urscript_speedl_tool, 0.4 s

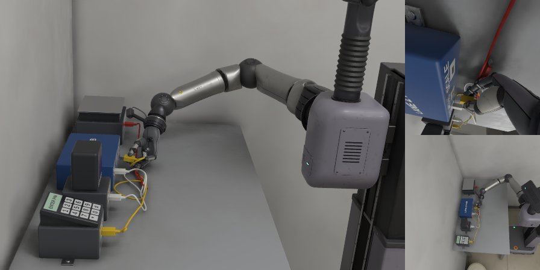R -155 604 1397, -51 6 -86, 28 95 -10, 6, tips 6 27 105, 20 43 105, 7 49 106, -8 36 47. Base. Camera 649, 2 35 94, 100 -6 0

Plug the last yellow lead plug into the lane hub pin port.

speedl(in_tool([-0.043, -0.049, -0.021, -0.37, 0.12, -0.27]), a=5)
rq_move(255)
set_thumb([-0.002, -0.014, 0.009])
set_index([0.001, 0.007, 0.005])
set_middle([0.000, 0.008, 0.003])
set_ring([0.000, 0.000, 0.000])
set_base([0.000, 0.000, 0.000])
